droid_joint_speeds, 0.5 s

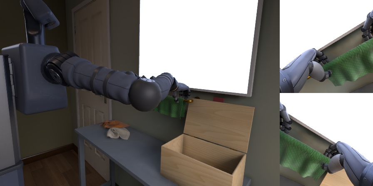R joints 32 76 -31 106 40 -37 51, 612 -424 335, 49 7 -87, 87 -12 48, 27, tips 15 27 124, 21 68 125, 4 70 125, -13 67 122, -28 69 109. L joints 82 -14 -89 65 17 -66 87, 638 -240 335, 46 -21 -87, -87 12 -49, 29, tips 15 -25 124, 21 -68 125, 4 -70 125, -13 -68 122, -28 -70 109. Torso joints 799. Camera -224 -815 506, 77 62 -15, 63 -77 1

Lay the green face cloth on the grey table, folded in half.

[0.00, 0.00, 0.00, 0.00, 0.00, 0.00, 0.00, 0.77, -0.001, -0.001, 0.001, 0.000, -0.002, 0.000, 0.000, -0.005, 0.000, 0.001, -0.002, 0.000, 0.000, -0.001, 0.000, 0.00, 0.00, 0.00, 0.00, 0.00, 0.00, 0.00, 0.75, 0.000, -0.005, 0.001, 0.000, 0.006, 0.001, 0.000, 0.005, 0.000, 0.000, 0.006, 0.000, 0.000, 0.006, 0.000, 0.000]
